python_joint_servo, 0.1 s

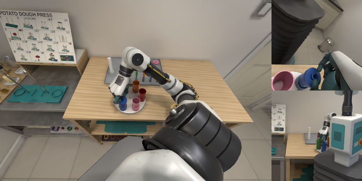R joints 17 51 134 102 -103 -46, 322 -221 102, 0 0 -100, -21 98 0, 11, tips 18 29 105, 18 65 107, 6 45 63, -10 42 56, -22 42 51. Torso joints 313. Base. Head -44 50. Camera 75 -58 555, 42 -45 -79, -70 -72 4
arm.servo_j([0.290, 0.886, 2.337, 1.777, -1.804, -0.811])
arm.gripper.move(0.011)
arm.move_thumb(0.018, 0.029, 0.105)
arm.move_index(0.018, 0.065, 0.107)
arm.move_middle(0.006, 0.045, 0.063)
arm.move_ring(-0.010, 0.042, 0.056)
arm.move_little(-0.022, 0.042, 0.051)
torso.move(0.313)
base.move(0.000, 0.000, 0.000)
head.move(-0.771, 0.868)

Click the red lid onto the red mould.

arm.servo_j([0.301, 0.960, 2.313, 1.809, -1.741, -0.798])
arm.gripper.move(0.012)
arm.move_thumb(0.017, 0.028, 0.106)
arm.move_middle(0.006, 0.044, 0.069)
arm.move_ring(-0.010, 0.041, 0.061)
arm.move_little(-0.021, 0.040, 0.055)
